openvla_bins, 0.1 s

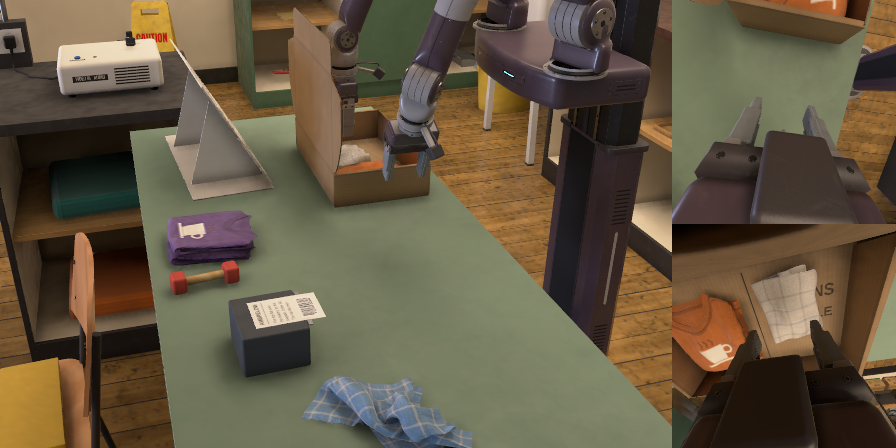R 17 -242 2006, 0 88 47, -27 -45 85, 71. L 138 -108 1649, -9 65 75, 97 -11 21, 60. Base. Camera 815, -1 -89 -47

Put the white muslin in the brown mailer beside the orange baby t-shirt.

128 130 128 128 127 128 194 128 128 128 128 128 128 164 128 128 128
